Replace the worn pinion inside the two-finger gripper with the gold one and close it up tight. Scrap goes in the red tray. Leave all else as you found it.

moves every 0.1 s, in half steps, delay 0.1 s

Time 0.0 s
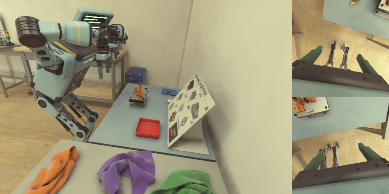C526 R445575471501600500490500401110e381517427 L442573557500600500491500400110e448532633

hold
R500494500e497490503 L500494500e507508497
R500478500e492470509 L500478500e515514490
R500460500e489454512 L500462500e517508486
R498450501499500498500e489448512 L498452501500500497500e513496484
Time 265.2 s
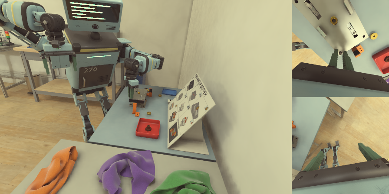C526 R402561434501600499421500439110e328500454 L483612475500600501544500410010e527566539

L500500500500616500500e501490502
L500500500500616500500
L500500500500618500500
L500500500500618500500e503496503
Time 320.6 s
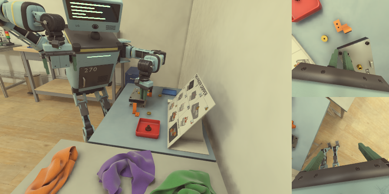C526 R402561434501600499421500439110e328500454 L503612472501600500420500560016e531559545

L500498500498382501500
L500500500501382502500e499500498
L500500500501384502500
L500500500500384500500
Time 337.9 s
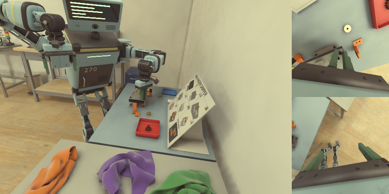C526 R402561434500600499421500439110e328500454 L503612472500600500438500422016e531559545

L500502500500382500500e500500500
L500500500500382500500
L500500500500382500500
L500500500500382500500e500502500
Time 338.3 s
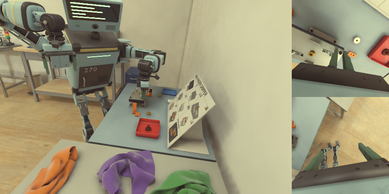C526 R402561434501600499421500439110e328500454 L503612473500600500522500402016e531559545

L500500500500400500484
L500500500500480500500
L500500500500568500500e500496500
L500500500500610500500
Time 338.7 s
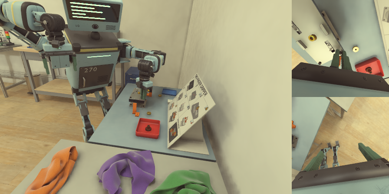C526 R402561434501600499421500439110e328500454 L503612472500600501557500418008e531559545

L500500500500618500500
L500500500500618500500e500498500
L500500500500620500500
L500500500500618500500
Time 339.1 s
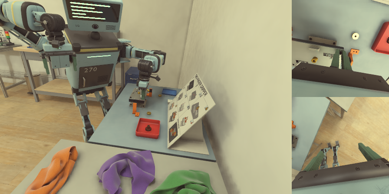C526 R402561434501600499421500439110e328500454 L503612472500600500473500404008e531559545

L500500500500618500500e501496502
L500500500500618500500
L500500500500616500500
L500500500500618500500e500496500
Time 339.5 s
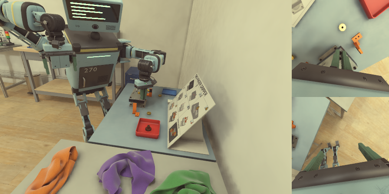C526 R402561434500600499421500439110e328500454 L503612472500600500413500451008e531558545

L500500500500618500500
L500500500500618500500
L500500500500618500500e500498500
L500500500500616500500
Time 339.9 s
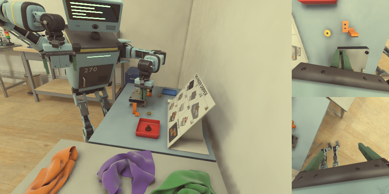C526 R402561434501600499421500439110e328500454 L503612472500600500412500547008e531559545

L500500500500616500500
L500500500500616500500e500496500
L500500500500618500500
L500500500499618498500
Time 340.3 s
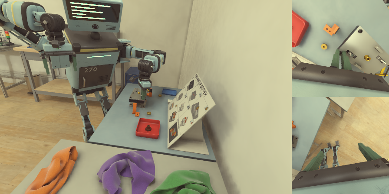C526 R402561434501600499421500439110e328500454 L503612472500600500480500598008e531558545

L500500500499618498500e500498500
L500500500500618500500
L500500500500618500500
L500500500500618500500e500496500
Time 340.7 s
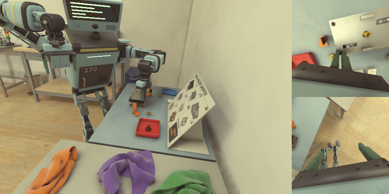C526 R402561434501600499421500439110e328500454 L503612472500600500563500578008e531558545

L500500500500618500500
L500500500500618500500
L500500500500610500511e500498500
L500500500500568500500
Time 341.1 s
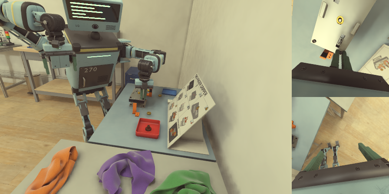C526 R402561434501600499421500439110e328500454 L503612472500600500600500501009e531558545

L500500500500524500500
hold
hold
L500500500500500500500
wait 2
L501474502500484500500
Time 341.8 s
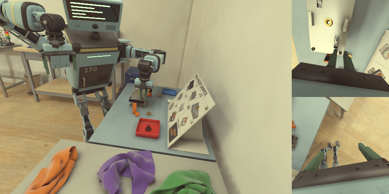C526 R402561434501600499421500439110e328500454 L503613472500600500598500481020e531557545

L505452503500466500500
L518452513500444500500
L534470526500426500500
L551494541500416500500e523490551
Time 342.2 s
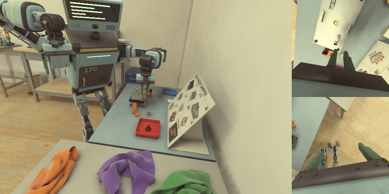C526 R402561434501600499421500439110e328500454 L506604475500600500599500513020e532554546

L564514551500416500500
L569524555500416500500
L571526556500416500500
L571524556500416500500
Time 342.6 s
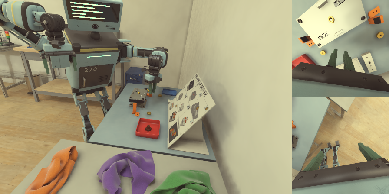C526 R402561434501600499421500439110e328500454 L520607486500600500572500569020e537555559

L571524556500416500500e514508566
L571524556500416500500e510504561
L571524556500416500500e508506561
L570524552500418500500e504510550
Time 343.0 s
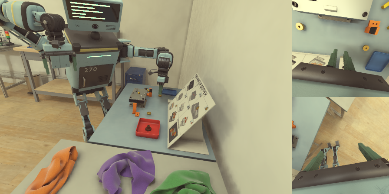C526 R402561434501600499421500439110e328500454 L536612498500600500517500599020e540557574

L570526546500416500500e503510542
L568526533500416500500e501508527
L565524514500418500500
L565524491500416500500
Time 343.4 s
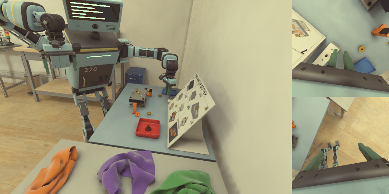C526 R402561434501600499421500439110e328500454 L549617506500600500462500593020e541559583

L560524472500418500500
L546520465500434500500
L534514465500452500500
L518506478500474500500
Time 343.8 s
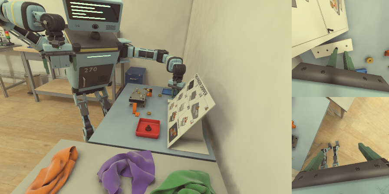C526 R402561434500600499421500439110e328500454 L562623501499600500415499553020e540562577

L505500493500492497500
hold
L500500500500500500500
hold
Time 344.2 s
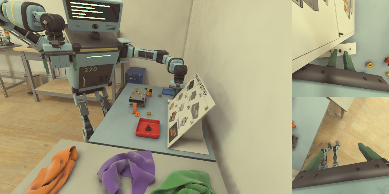C526 R402561434501600499421500439110e328500454 L564623499500600500411500546020e540562573

hold
L500508500
L501518502e500500500
L503520500
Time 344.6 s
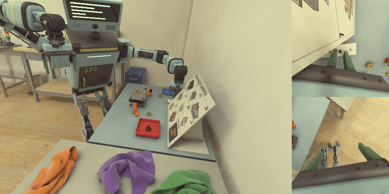C526 R402561434501600499421500439110e328500454 L564624499500600500411500546020e540563573

L502516499
hold
hold
L500500500500500500480
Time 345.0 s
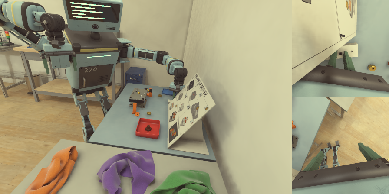C526 R402561434501600499421500439110e328500454 L564627499500600500411500546020e540563572

hold
hold
hold
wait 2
L500480500500496500500
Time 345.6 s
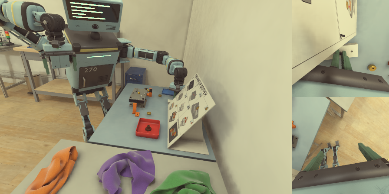C526 R402561434501600499421500439110e328500454 L564627499500600500411500546009e540563572

L493460501500488500500
L467450506499472498500
L436452513500458500500
L414458518500452500500
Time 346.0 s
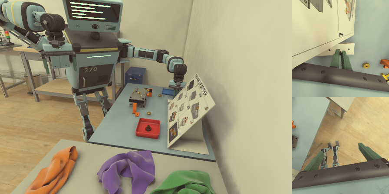C526 R402561434501600499421500439110e328500454 L561620500500600500407500536009e540561575

L403466519501450502500e502482532
L397470521501448502500
L395470520500448503500
L395470520500448503500
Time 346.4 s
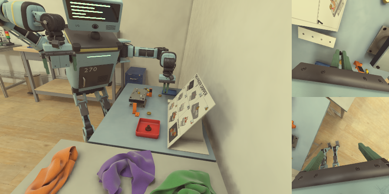C526 R402561434501600499421500439110e328500454 L541612504501600500400501500009e541557581

L397468519501448502500
L395468520501448502500
L395470520501448502500e500482487
L394470518501448502500e500478477
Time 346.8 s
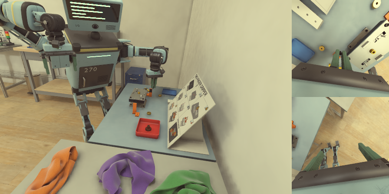C526 R402561434500600499421500439110e328500454 L519605508501600500408501462009e541555582

L396474517501448502500e497480464
L404496518501440502500e497490464
L417522515500436503500e497500467
L449542510500448503500e498516478
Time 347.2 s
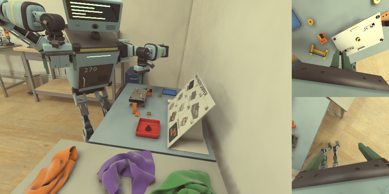C526 R402561434501600499421500439110e328500454 L499600511501600500426501432009e540551576

L480548503501466502500
L496532501500482500500
hold
hold
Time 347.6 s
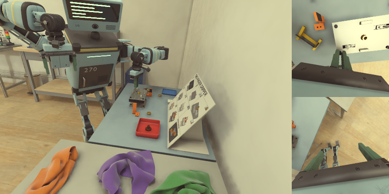C526 R402561434500600499421500439110e328500454 L490609513500600501454501411009e540555572

hold
L497506503
L491512505
L493514503
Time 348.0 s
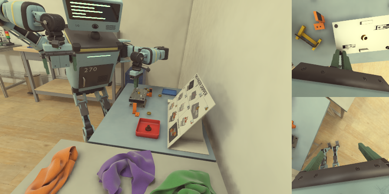C526 R402561434501600499421500439110e328500454 L490610513500600500454500411009e540555572

L497514503500508500500
L500510500500548500500
L500504500500592500500e501500502
L500502500500612500500
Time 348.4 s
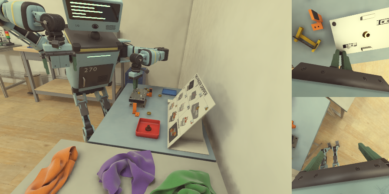C526 R402561434501600499421500439110e328500454 L489612514500600500441500419009e540557572

L500502500500616500500
L500502500501616502500e499498498
L500502500500616500500
L500502500500616500500
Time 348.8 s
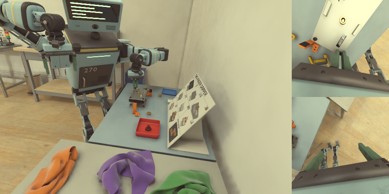C526 R402561434501600499421500439110e328500454 L489612514500600500400500491009e540557572

L500502500500616500500e499500498
L500502500500616500500
L500502500500614500500
L500502500500614500500e499498498
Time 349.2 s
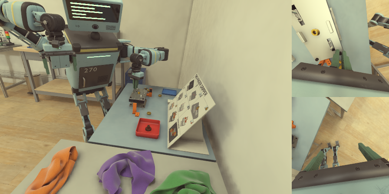C526 R402561434501600499421500439110e328500454 L489612514500600500429500571009e540557572

L500502500500616500500
L500502500500616500500
L500502500500616500500e499498498
L500502500499616498500
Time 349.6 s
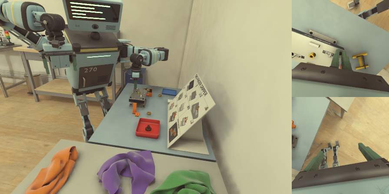C526 R402561434501600499421500439110e328500454 L489612514500600500497500600009e540557572

L500502500499614498500
L500502500500616500500
L500502500500616500500e500498500
L500502500500616500500
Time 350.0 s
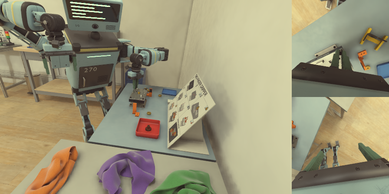C526 R402561434501600499421500439110e328500454 L489612514500600500581500558009e540557572

L500502500500616500500
L500502500500616500500e499498498
L500502500500608500500
L500496500500566500500
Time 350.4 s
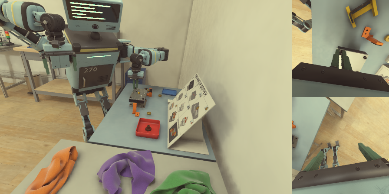C526 R402561434501600499421500439110e328500454 L489612514500600500599500486009e540556572

L500492500500524500500
L500490500
hold
hold
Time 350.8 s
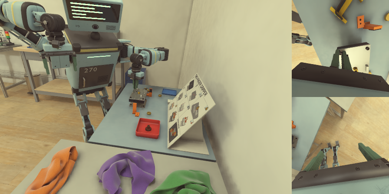C526 R402561434500600499421500439110e328500454 L489612514500600500585500448009e540556572

L500494500500450500510
L500498500500402500507e497496497
L500500500500384500500
L500504500500382500500
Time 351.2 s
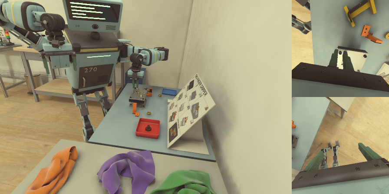C526 R402561434501600499421500439110e328500454 L489612514500600500598500481016e540556572

L500502500500382500500e500498500
L500500500500382500500
L500500500500384500500
L498502501501382502500e500500500
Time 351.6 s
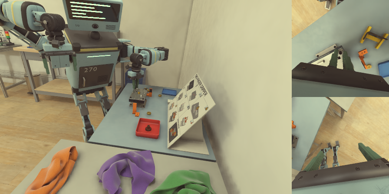C526 R402561434501600499421500439110e328499454 L489612514500600500569500572016e540556572

L500500500500382500500
L500500500500384500500
L500500500500384500500e500498497
L500500500500384500500
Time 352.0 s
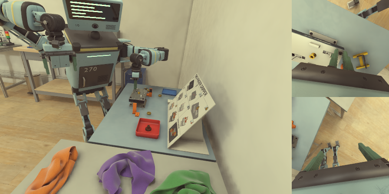C526 R402561434501600499421500439110e328499454 L489612514500600500489500599016e540556572

L500500500500382500500
L500498500500382500500e499496498
L500500500501382502500
L500500500500382500500
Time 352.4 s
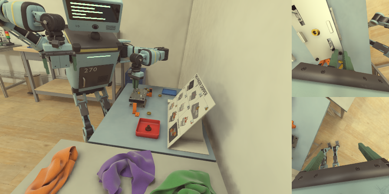C526 R402561434501600499421500439110e328500454 L489612514500600500422500563016e540556572

L500500500500382500500
L500500500500384500500e500496500
L500500500500384500500
L500500500500382500500
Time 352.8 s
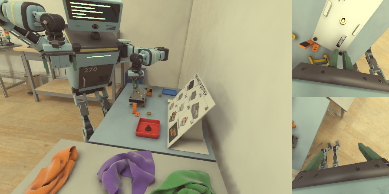C526 R402561434501600499421500439110e328500454 L489612514500600500405500469016e540556572

L500500500498382501500e500498503
L500500500498382501500
L498500501500382500500
L500500500500382500500
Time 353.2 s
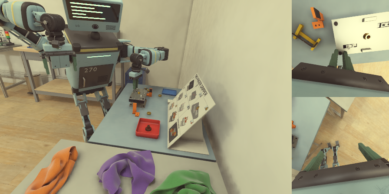C526 R402561434500600499421500439110e328500454 L489612514500600500464500407016e540556572

L500500500500384500500e500496500
L500500500500400500484
L500500500500480500500
L500500500500568500500
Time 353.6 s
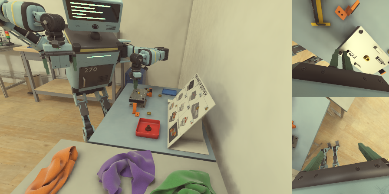C526 R402561434501600499421500439110e328500454 L489612514500600500536500407009e540556572

L500500500500610500500e500496500
L500500500500618500500
L500500500500618500500
L500500500500618500500e500500500
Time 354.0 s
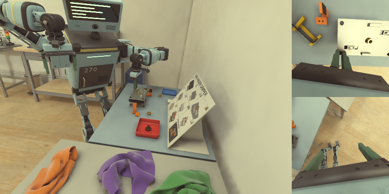C526 R402561434501600499421500439110e328500454 L489612514500600500469500405008e540556572

L500500500500620500500
L500500500500616500500
L500500500500618500500e499498498
L500500500500618500500
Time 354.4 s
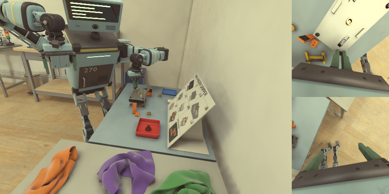C526 R402561434501600499421500439110e328500454 L489612514500600500403500474008e540556572

L500500500500618500500
L500500500500618500500e499498498
L500500500500618500500
L500500500500616500500
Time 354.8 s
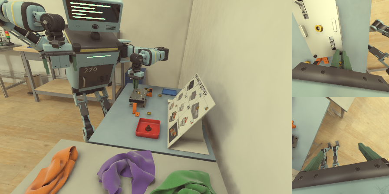C526 R402561434501600499421500439110e328500454 L489612514500600500419500559008e540556572

L500500500500616500500e499498498
L500500500500618500500
L500500500500618500500
L500500500500618500500e499498498
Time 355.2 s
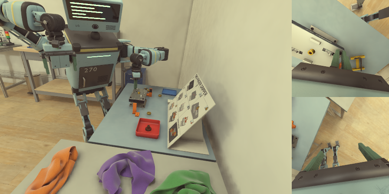C526 R402561434501600499421500439110e328500454 L489612514500600500494500600008e540556572

L500500500500618500500
L500500500500618500500
L500500500500618500500e501498502
L500500500500618500500
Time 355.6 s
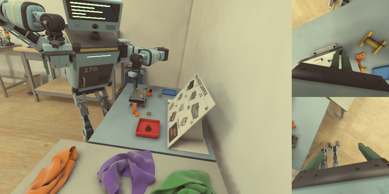C526 R402561434501600499421500439110e328500454 L489612514500600500574500567008e540556572

L500500500500616500500
L500500500500616500500e501500502
L500500500500616500500
L500500500500602500510
